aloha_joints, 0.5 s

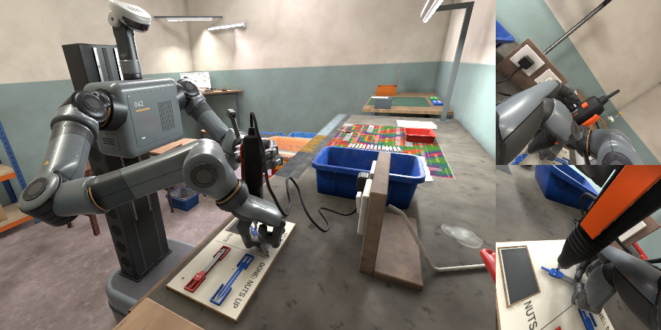R joints 32 51 -21 98 62 -71 -2, 644 -266 13, -1 -1 -100, 84 54 -2, 0, tips 16 34 108, 24 53 109, 6 45 63, -13 39 58. L joints 41 11 -51 89 -24 -21 152, 602 -220 190, 14 -99 5, -99 -14 0, 37, tips 16 -23 123, 26 -77 125, 6 -77 125, -13 -37 59. Torso joints 500. Base. Camera 816 -664 370, -42 83 -37, 90 43 -5
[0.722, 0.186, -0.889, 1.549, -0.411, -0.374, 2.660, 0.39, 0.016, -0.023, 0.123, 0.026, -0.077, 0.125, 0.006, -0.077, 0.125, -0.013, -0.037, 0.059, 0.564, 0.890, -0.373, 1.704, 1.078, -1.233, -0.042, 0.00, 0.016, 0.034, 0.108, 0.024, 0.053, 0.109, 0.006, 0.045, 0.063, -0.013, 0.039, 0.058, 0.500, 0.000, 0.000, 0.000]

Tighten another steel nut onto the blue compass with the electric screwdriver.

[0.706, 0.185, -0.882, 1.558, -0.423, -0.365, 2.659, 0.23, 0.021, -0.058, 0.110, 0.024, -0.058, 0.121, 0.006, -0.059, 0.119, -0.013, -0.038, 0.059, 0.563, 0.891, -0.373, 1.707, 1.077, -1.233, -0.041, 0.00, 0.018, 0.042, 0.104, 0.024, 0.046, 0.104, 0.006, 0.045, 0.063, -0.013, 0.040, 0.058, 0.500, 0.000, 0.000, 0.000]
